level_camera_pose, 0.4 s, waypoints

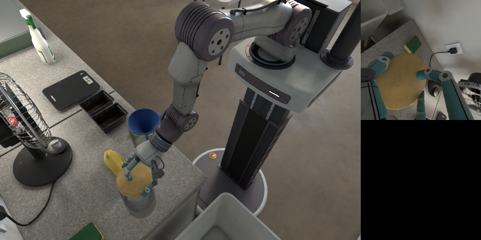R -130 636 283, -63 60 -50, -77 -41 49, 68, tips 0 -58 122, -1 -1 111, -54 31 123. Camera 858, 1 79 61, 100 -2 0
R467659321437560450423459549068t500500500i500500500m500500500

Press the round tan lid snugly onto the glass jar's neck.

R467661320441565452419458541053t498528500i500500499m552484492
